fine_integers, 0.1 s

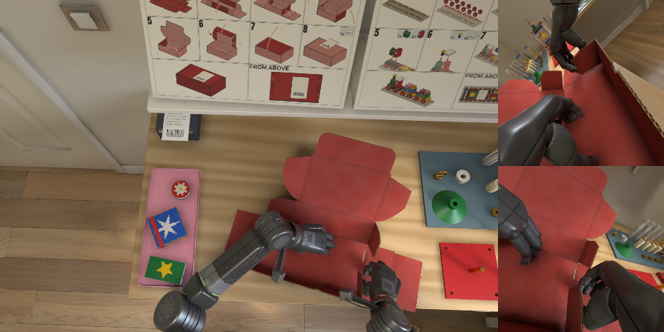R 511 10 33, 0 14 -99, 100 -8 -1, 13, tips 15 39 120, 21 64 123, 4 70 124, -13 72 122, -28 74 109. L 529 178 17, 6 1 -100, -33 95 -1, 70, tips 15 -4 124, 20 -88 125, 4 -89 125, -12 -90 122, -27 -90 109. Base. Camera 317 255 1163, 30 14 -94, 41 -91 -1
51088,1049,3263,-22279,-20636,-1455,1321,1533,3881,11971,2056,6407,12305,429,6997,12378,-1264,7184,12169,-2777,7438,10901,52917,17769,1707,-5100,30400,22,6972,1511,-380,12422,2041,-8789,12528,427,-8915,12501,-1239,-8975,12150,-2714,-8994,10893,0,0,0

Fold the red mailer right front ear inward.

50270,4121,2983,-20582,-22097,-1238,2183,1533,1881,12471,2056,7207,12505,429,7197,12478,-1264,7281,12168,-2783,7486,10900,52726,17848,614,-5074,30489,92,6859,1488,-529,12448,2050,-8870,12570,425,-8856,12505,-1236,-8991,12150,-2755,-9172,10799,0,2,1
